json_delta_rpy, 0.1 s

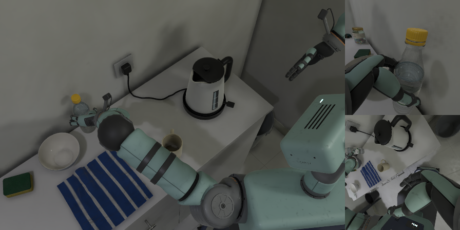R 386 -46 414, -60 79 -12, 28 7 -96, 53, tips 13 7 105, 18 72 105, 3 72 105. L 491 635 113, 73 26 -64, 33 -94 0, 73, tips 13 3 104, 18 -82 105, 3 -83 105. Camera -175 359 1163, 51 -5 -86, -9 -100 0

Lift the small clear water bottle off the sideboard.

{"left": {"position": {"x": 1.0, "y": 0.7, "z": -0.3}, "grip": 0.92}}
